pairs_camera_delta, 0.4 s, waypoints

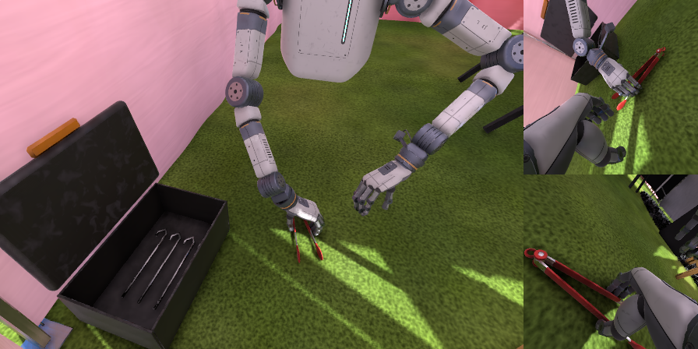R 128 163 929, 0 79 61, 99 -9 11, 52, tips 15 12 124, 21 79 125, 4 79 125, -12 82 122, -28 77 109. L 303 86 810, 1 89 45, 100 -5 8, 57, tips 15 -10 124, 21 -83 125, 4 -83 126, -12 -83 122, -28 -85 109. Camera 760, 1 -74 -67

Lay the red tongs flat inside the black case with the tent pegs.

R: position x=+0 y=+0 z=+0 grip=-6 thumb thumb_x=+0 thumb_y=-1 thumb_z=+0 index index_x=+0 index_y=-8 index_z=+0 middle middle_x=+0 middle_y=-8 middle_z=+0 ring ring_x=+0 ring_y=-9 ring_z=+0 little little_x=+0 little_y=-8 little_z=+0 | L: position x=+0 y=+0 z=+0 grip=-1 thumb thumb_x=+0 thumb_y=+0 thumb_z=+0 index index_x=+0 index_y=+0 index_z=+0 middle middle_x=+0 middle_y=+0 middle_z=+0 ring ring_x=+0 ring_y=+0 ring_z=+0 little little_x=+0 little_y=+0 little_z=+0
